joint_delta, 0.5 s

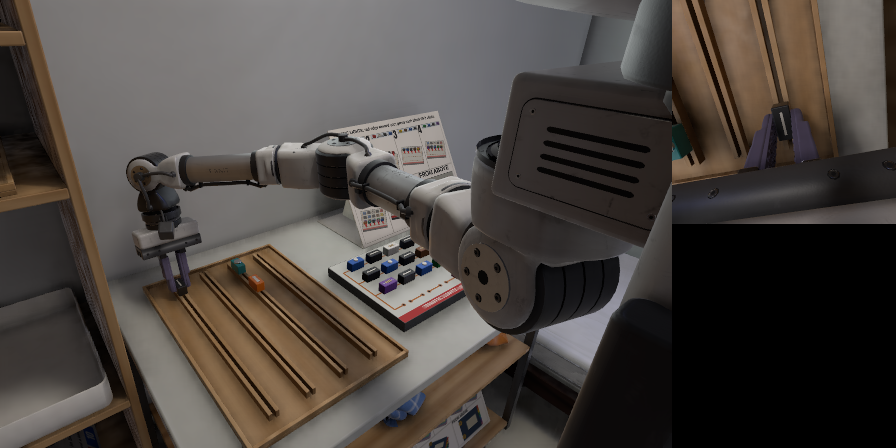R joints 17 87 -96 62 -82 92 -136, 826 161 38, -20 0 -98, -2 100 0, 17. Torso joints 598. Base. Camera 96 345 522, 70 -56 -45, -61 -79 2

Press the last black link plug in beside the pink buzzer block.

R527536522540523531528483 B500500500
